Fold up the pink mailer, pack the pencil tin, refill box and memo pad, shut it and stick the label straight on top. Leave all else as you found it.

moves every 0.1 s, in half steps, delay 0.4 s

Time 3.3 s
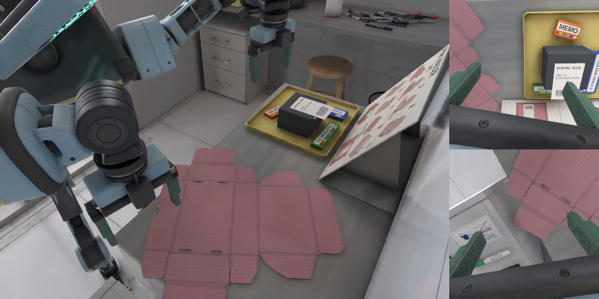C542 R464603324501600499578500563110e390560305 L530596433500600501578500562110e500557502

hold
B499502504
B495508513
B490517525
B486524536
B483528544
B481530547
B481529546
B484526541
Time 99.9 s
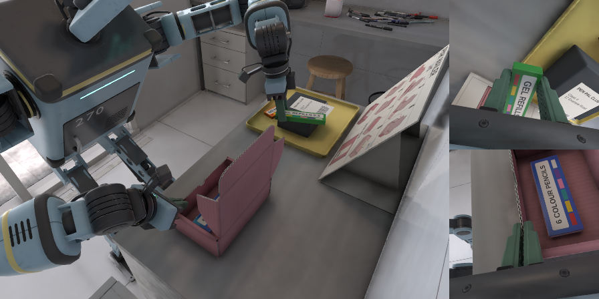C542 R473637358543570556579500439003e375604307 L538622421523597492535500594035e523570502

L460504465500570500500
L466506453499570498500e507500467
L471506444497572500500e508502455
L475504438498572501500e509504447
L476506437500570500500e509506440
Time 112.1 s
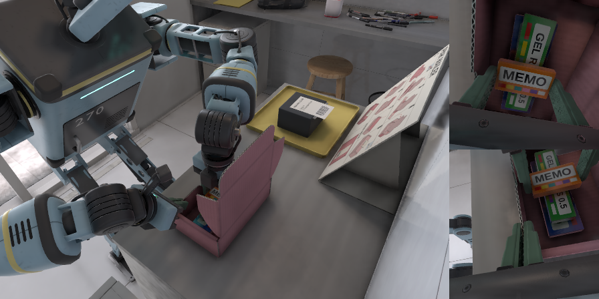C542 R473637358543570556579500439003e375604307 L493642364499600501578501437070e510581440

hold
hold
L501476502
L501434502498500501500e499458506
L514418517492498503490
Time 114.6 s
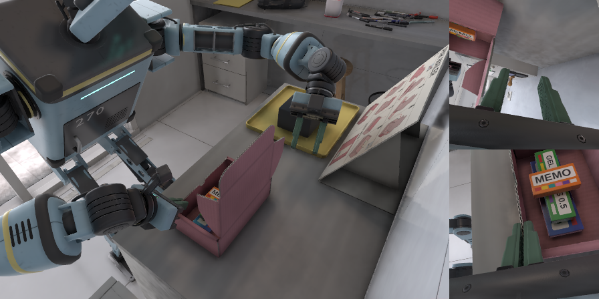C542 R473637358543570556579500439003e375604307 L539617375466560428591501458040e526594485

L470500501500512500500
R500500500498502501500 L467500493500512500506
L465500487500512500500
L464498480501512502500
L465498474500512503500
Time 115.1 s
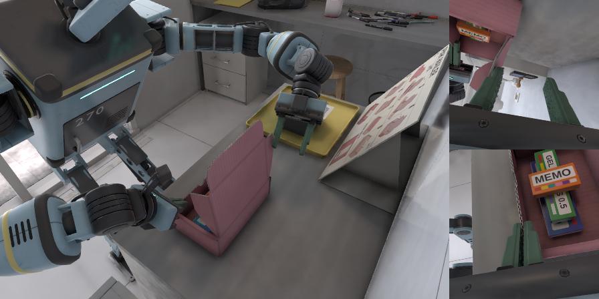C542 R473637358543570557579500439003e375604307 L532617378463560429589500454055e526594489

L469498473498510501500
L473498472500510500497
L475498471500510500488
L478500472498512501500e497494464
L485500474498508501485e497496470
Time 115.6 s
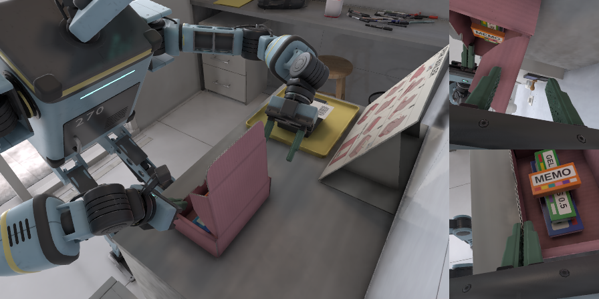C542 R472637358544570556579500438003e374604307 L524617374455560434583501445061e525595485

L492500476e497498477
L494500482500500500483
L493502485
L495500491500500500490
L498500497500500500489
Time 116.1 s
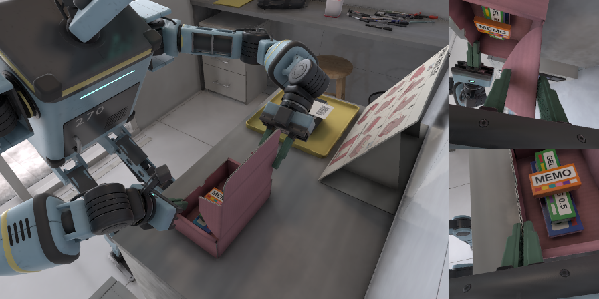C542 R473637358545571555578500437003e374604307 L519616367450560437578501438034e524594475

hold
R501500502
R501500502500498500521
hold
hold
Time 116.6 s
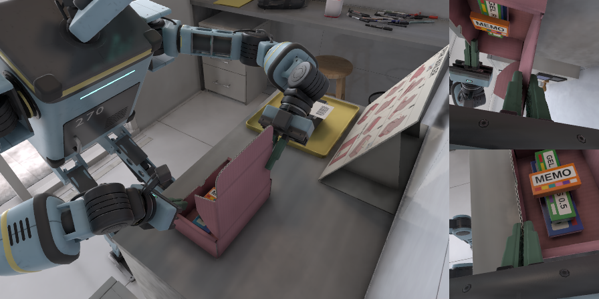C542 R473637358544571556579500438003e374604307 L518617365449560438578501437007e524594473

hold
hold
hold
hold
hold
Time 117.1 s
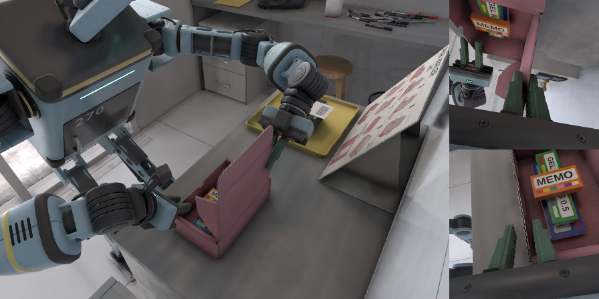C542 R473637358543571556579500439024e375604307 L518617365449560438578501437007e524594473

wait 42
R500476497
R498432491
R509402493500500500503
R531400501
R550404509500500503500
R554406511e573448512
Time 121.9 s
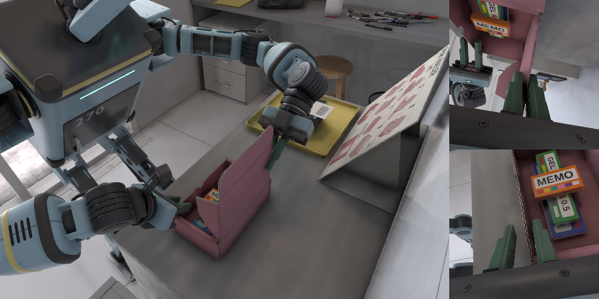C542 R473633358543571556579500439024e375602307 L518617365449560438578501437007e524594473

R554404511498500501503e571444516
R556408510e570448521
R562412505500502500503e569450527
R572420495
R582436484498500501505
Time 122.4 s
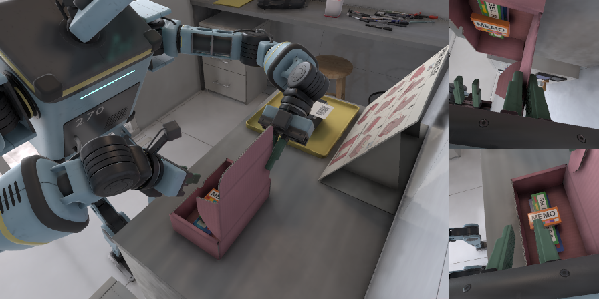C542 R483607359542571556579501439030e391589309 L518617365449560438578501437007e524594473

R587452475
R585468469500500500504
R573486463
R565500460
R557520463497502500504
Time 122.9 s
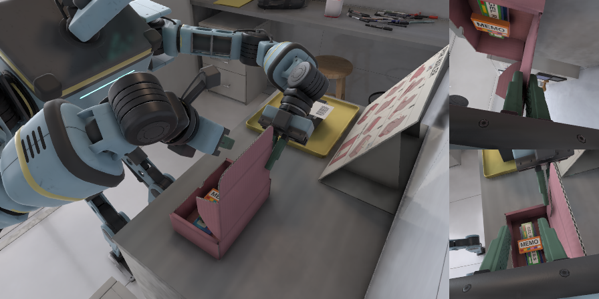C542 R500587358542572555579501438038e407579316 L518617365450560438578501438007e524594473

R545554473
R528568481498502501500
R513546487
hold
hold
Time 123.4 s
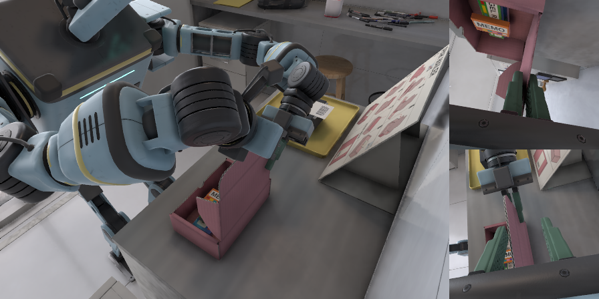C542 R520585348541573555579502439046e427573333 L518617365450560438578501438007e524594473

hold
hold
hold
R498498501
hold
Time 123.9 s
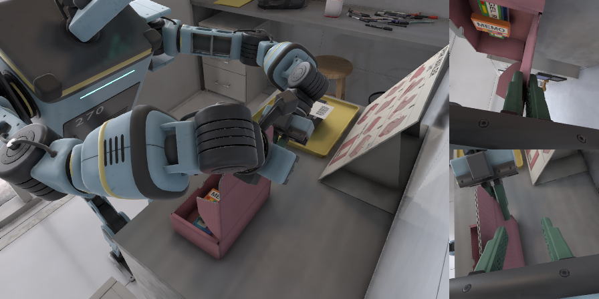C542 R522593346541573554578502438046e428576333 L518617365450560438578501438007e524594473

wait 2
R499500496
R496496495500498500500
R484484505501498502500
R470476521502498503500
R466490524505500504500
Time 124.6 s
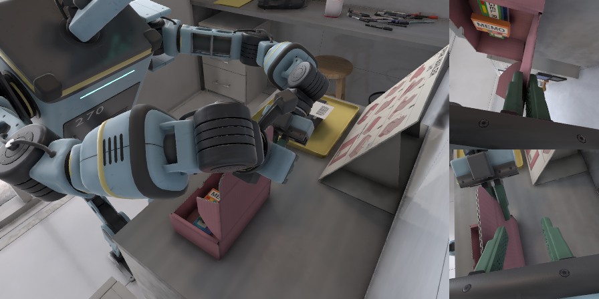C542 R522593346541573554578502438046e428576333 L518617365450560438578501438007e524594473

R467510523508500504503
R473524521509500505500
R478534517511500507500
R481542515509500505500
R483546514508500507500 L506496498500498500495
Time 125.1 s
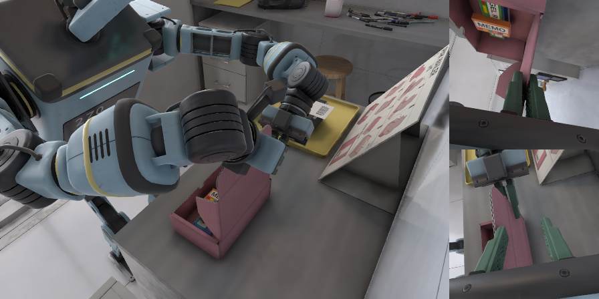C542 R517590349540573556579504439045e423576329 L518617365449560438578501437007e524594473

R484546512506498508500 L506496498500496500495
R487544510503498508495 L504496499500496503495
R491536507502498506500
R495530504501500504489 L504498499501498502514
R498522501500500503500 L500500497501498502500
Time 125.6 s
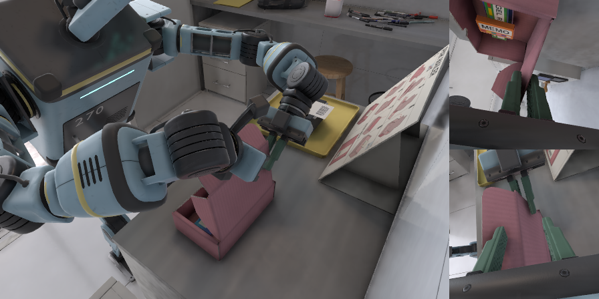C542 R511596354537568563578514439049e418583323 L517617365449560438577500436009e524594473

L500500497501496502532
L504500505
L507500515500498500525
L519502531500490500500
R502508499 L532504544501484502488
